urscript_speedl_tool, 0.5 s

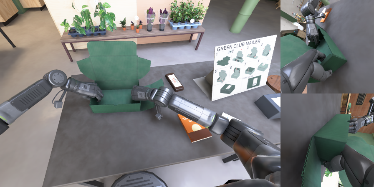R -6 564 472, -2 61 80, -100 6 -8, 0, tips 16 38 124, 21 50 125, 7 49 125, -10 43 55, -22 42 51. L -238 552 412, 0 97 26, -100 1 -5, 12, tips 15 -30 124, 22 -58 123, 6 -57 122, -12 -50 65, -21 -42 51. Base. Head -10 48. Camera 596, 1 77 64, 100 -1 0

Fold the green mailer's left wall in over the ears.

speedl(in_tool([0.000, 0.000, 0.000, 0.00, 0.00, 0.00]), a=5) # right
rq_move(255) # right
set_thumb([0.000, 0.000, 0.000]) # right
set_index([0.000, 0.000, 0.000]) # right
set_middle([0.000, 0.000, 0.000]) # right
set_ring([0.000, 0.000, 0.000]) # right
set_little([0.000, 0.000, 0.000]) # right
speedl(in_tool([0.007, 0.000, 0.026, -0.15, 0.00, 0.03]), a=5) # left
rq_move(255) # left
set_thumb([0.000, 0.000, 0.000]) # left
set_index([0.000, 0.000, 0.000]) # left
set_middle([0.000, 0.000, 0.000]) # left
set_ring([0.000, 0.000, 0.000]) # left
set_little([0.000, 0.000, 0.000]) # left
set_base([0.000, 0.000, 0.000])
set_head([0.00, 0.00])
